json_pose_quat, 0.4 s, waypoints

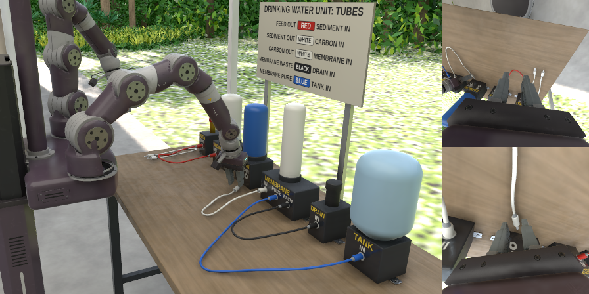R 567 -85 41, 25 17 -95, -58 82 -1, 28. L 278 275 251, 22 -21 -95, 4 98 -20, 28. Base. Camera -117 -1291 636, 43 84 -32, 89 -45 2
{"right": {"position": [0.567, -0.085, 0.041], "rotation": [0.149, -0.299, 0.941, 0.044], "gripper": 0.028}, "left": {"position": [0.278, 0.275, 0.251], "rotation": [0.111, 0.009, 0.988, -0.103], "gripper": 0.028}, "base": [0.000, 0.000, 0.000]}

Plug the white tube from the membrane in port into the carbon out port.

{"right": {"position": [0.565, -0.083, 0.011], "rotation": [0.172, -0.293, 0.939, 0.052]}, "left": {"position": [0.277, 0.275, 0.251]}}
